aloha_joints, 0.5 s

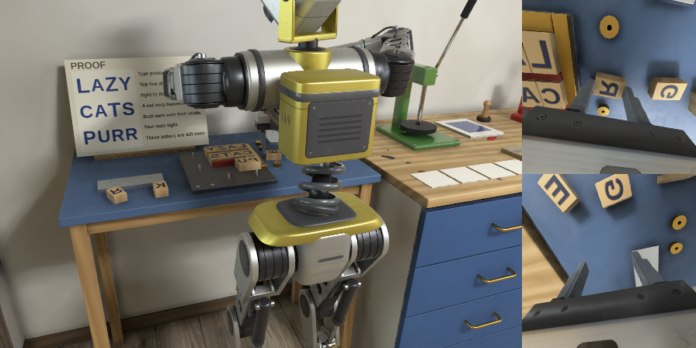R joints 100 41 -111 96 -83 76 -122, 468 -190 77, 0 0 -100, 8 100 0, 74. L joints 79 6 -93 94 79 -87 -101, 371 -51 32, 0 0 -100, -16 -99 0, 49. Torso joints 426. Base. Camera -779 378 490, 87 -29 -41, -32 -95 1
[1.379, 0.110, -1.623, 1.635, 1.380, -1.513, -1.768, 0.45, 1.750, 0.709, -1.929, 1.677, -1.455, 1.319, -2.136, 0.67, 0.426, 0.000, 0.000, 0.000]

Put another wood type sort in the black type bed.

[1.434, 0.191, -1.538, 1.772, 1.444, -1.603, -1.452, 0.35, 1.751, 0.708, -1.929, 1.676, -1.454, 1.319, -2.135, 0.67, 0.426, 0.000, 0.000, 0.000]
